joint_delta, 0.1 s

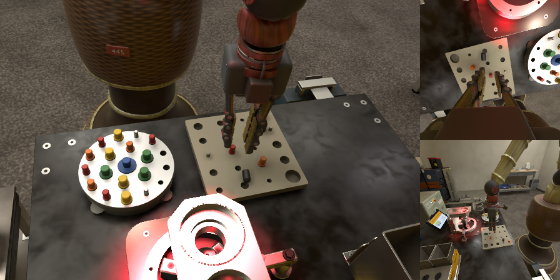R joints -33 21 36 87 -1 36 24, 508 313 81, 0 -1 -100, 18 -98 1, 24. Torso joints 143. Base. Camera 920 265 547, -65 0 -76, -10 99 8

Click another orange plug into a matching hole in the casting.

R468534490464503508565500 B500500500
